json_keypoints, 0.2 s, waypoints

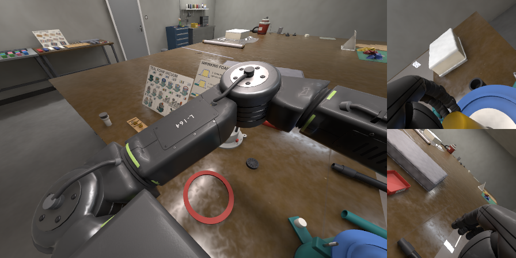R 546 -347 352, 25 6 -97, 95 20 26, 81, tips 13 -10 103, 18 89 104, 3 90 105, -11 90 102, -24 88 86. L 325 -273 278, 0 2 -100, -26 96 2, 31, tips 12 -16 104, 21 -59 105, 5 -62 105, -9 -36 47, -18 -35 43. Base. Head 39 43. Camera 117 48 568, 56 47 -68, 63 -77 0
{"right": {"points": [515.5, -354.2, 468.2, 498.3, -357.5, 339.3, 593.4, -337.5, 365.4], "thumb": [12.6, -10.3, 103.3], "index": [17.7, 89.0, 104.3], "middle": [3.3, 89.5, 105.3], "ring": [-10.5, 89.9, 102.2], "little": [-23.7, 87.9, 85.7]}, "left": {"points": [324.9, -275.6, 398.0, 318.5, -248.4, 278.5, 332.0, -298.0, 277.6], "thumb": [12.4, -16.4, 104.5], "index": [20.7, -59.4, 105.0], "middle": [4.9, -61.5, 105.2], "ring": [-8.7, -35.7, 46.9], "little": [-18.2, -35.5, 43.1]}, "base": [0.0, 0.0, 0.000], "head": [0.686, 0.750]}

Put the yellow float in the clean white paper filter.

{"right": {"points": [516.1, -353.2, 468.6, 498.9, -356.6, 339.7, 593.9, -336.5, 365.7], "thumb": [12.5, -10.3, 103.3], "ring": [-10.6, 89.9, 102.2]}, "left": {"points": [324.0, -280.6, 396.7, 319.9, -261.6, 276.8, 329.0, -297.4, 276.5], "thumb": [14.8, -38.9, 97.5], "index": [19.1, -48.3, 102.2], "middle": [4.5, -48.9, 101.3], "ring": [-8.9, -35.9, 46.5], "little": [-17.9, -35.5, 43.2]}, "base": [-0.1, 0.1, 0.000]}
